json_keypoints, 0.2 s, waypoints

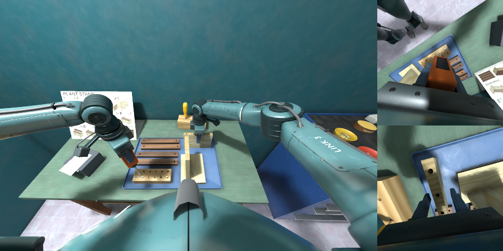R 563 -53 99, 1 0 -100, -100 1 -1, 49. L 357 223 245, 0 0 -100, 71 71 0, 42. Base. Head 0 45. Camera 111 0 645, 71 0 -71, 0 -100 0
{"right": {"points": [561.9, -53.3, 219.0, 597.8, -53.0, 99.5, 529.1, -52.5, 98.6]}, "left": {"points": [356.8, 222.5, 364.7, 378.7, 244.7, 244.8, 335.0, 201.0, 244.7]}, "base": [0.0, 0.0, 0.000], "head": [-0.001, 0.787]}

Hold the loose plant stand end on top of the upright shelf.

{"right": {"points": [561.9, -53.2, 218.9, 579.0, -52.8, 99.1, 547.7, -52.6, 98.7]}, "left": {"points": [356.6, 222.4, 365.9, 375.1, 241.1, 246.0, 338.4, 204.5, 245.9]}}
